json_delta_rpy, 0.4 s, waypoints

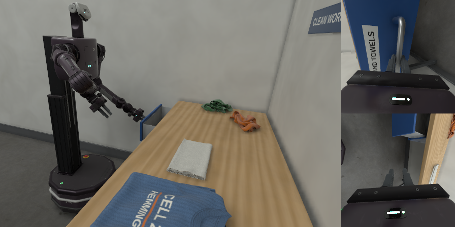R 294 -128 840, 71 -1 -70, 70 0 71, 24. L 490 214 672, 89 -16 -43, -42 7 -90, 14. Base. Camera 825 -1370 1372, -9 93 -36, 99 12 7

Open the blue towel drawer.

{"right": {"position": {"x": -0.3, "y": -0.1, "z": 0.1}}, "left": {"position": {"x": -62.0, "y": 9.5, "z": 0.3}, "rotation": {"roll": 0.4, "pitch": -0.2, "yaw": -0.1}, "grip": 0.00}, "base": {"forward": 0.2, "left": -0.1, "turn_left": 0.0}}
